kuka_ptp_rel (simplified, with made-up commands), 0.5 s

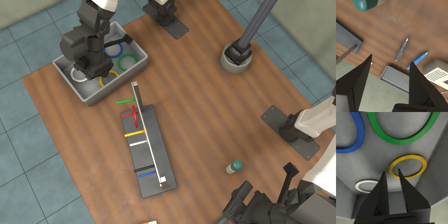R joints 6 6 122 32 89 -1, 377 -265 19, 34 5 -94, -13 99 1, 25. L joints -15 3 101 63 71 -11, 359 329 128, 29 -26 -92, 1 96 -27, 75. Camera 518 208 845, -24 -25 -94, -74 67 1

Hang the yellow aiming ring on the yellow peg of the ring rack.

R: PTP_REL {A1 -0.02, A2 0.14, A3 0.22, A4 -0.27, A5 0.06, A6 -0.01}
R: GRIP(0.0)
